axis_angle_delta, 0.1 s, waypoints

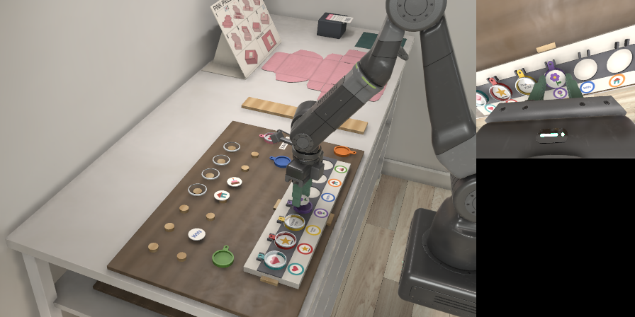R 446 -24 60, 0 0 -100, -20 -98 0, 39. Base. Camera 223 1006 886, 30 -77 -56, -93 -37 2

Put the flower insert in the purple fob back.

position: -0.8 0.4 -0.1; rotation: 0.00 0.01 -1.00 4.5; gripper: 3.5
base: 0.0 0.0 0.0
